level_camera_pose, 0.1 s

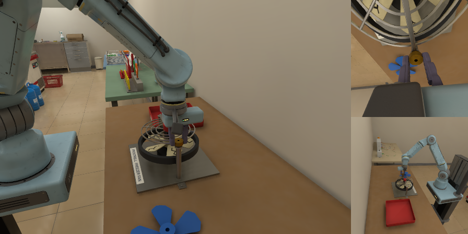R -8 288 474, 0 100 0, 95 0 31, 25. Base. Camera 429, -1 41 91, 100 2 0
R498572369500600500595500531025 B500500500

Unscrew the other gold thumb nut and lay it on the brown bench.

R499572368500600501573499568016
